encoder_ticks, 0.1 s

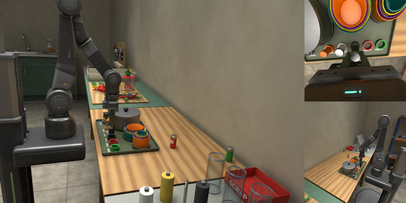R joints -3 15 128 0 37 3, 302 -53 98, 0 0 -100, -1 -100 0, 29. Torso joints 480. Base. Camera 142 -1135 533, 31 91 -28, 95 -30 6
2015,2216,3505,2047,2472,2086,29,480,0,0,2048

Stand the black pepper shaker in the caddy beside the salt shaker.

2015,2221,3506,2047,2465,2087,0,480,0,0,2048
